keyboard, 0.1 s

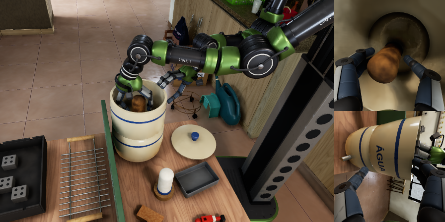R 55 560 733, -70 46 -55, -36 -89 -28, 96, tips 0 -57 146, 12 56 147, -12 56 146. L -50 577 651, 28 96 2, -96 28 -5, 64, tips 0 41 146, 12 -40 147, -12 -40 147. Base. Camera 806, 7 67 74, 100 -10 0

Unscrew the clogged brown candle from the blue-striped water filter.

R> x15 L> a1 q1 x16 thumb 0 -6 0 index 0 6 0 middle 0 6 0
